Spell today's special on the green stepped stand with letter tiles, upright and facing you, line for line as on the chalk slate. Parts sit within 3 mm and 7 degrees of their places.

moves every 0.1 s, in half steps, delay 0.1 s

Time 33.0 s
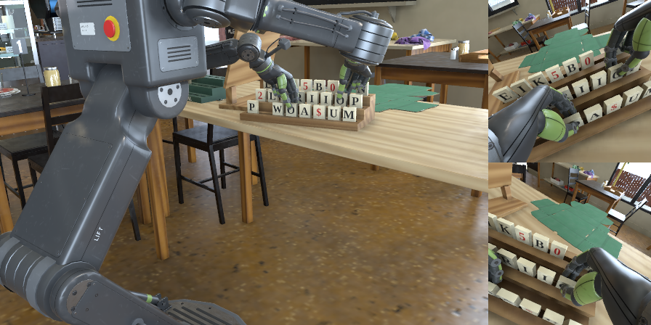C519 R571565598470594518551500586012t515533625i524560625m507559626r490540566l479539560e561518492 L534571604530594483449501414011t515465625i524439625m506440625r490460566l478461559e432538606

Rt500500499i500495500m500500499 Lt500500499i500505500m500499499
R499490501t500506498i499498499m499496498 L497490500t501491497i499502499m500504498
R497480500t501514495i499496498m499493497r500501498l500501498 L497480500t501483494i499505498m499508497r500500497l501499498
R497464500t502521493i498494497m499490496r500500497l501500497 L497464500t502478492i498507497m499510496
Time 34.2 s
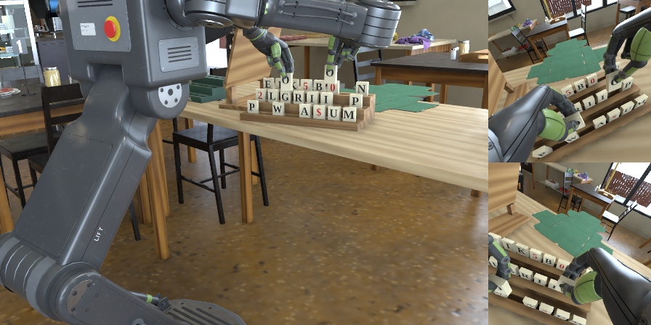C519 R560543596472594520556499583007t515536624i523558625m506557626r490540559l479539554e564509490 L529547606528594481444500417007t515463624i524441625m507441626r490459559l479460554e431528613

R389486486499514501500 L417470531497516500500r500499498l500499498
R390488485499514501500r500501498l500501498 L417480531499516501500
R390492485500514500500 L417484531500514500500
R389494486500514500500 L414490531500514500500m499511495r499499499l500500499
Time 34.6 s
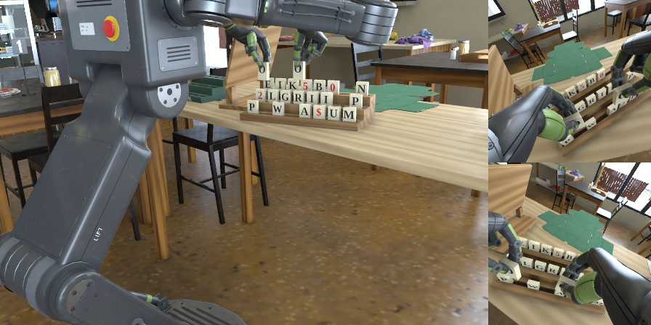C519 R536539593474594523565499576007t515536624i523558625m506557626r490541557l478540552e563509493 L511540612526594478435500424007t515463624i524441625m507441626r490458557l478458552e413525620

R393494488500514500500r500502499l500501500 L415492530499514501500
R404496488499512501500 L424494527499512501500
R421498489499510501500 L438496522500510500500
R455498493500506500500 L466498510500506500500
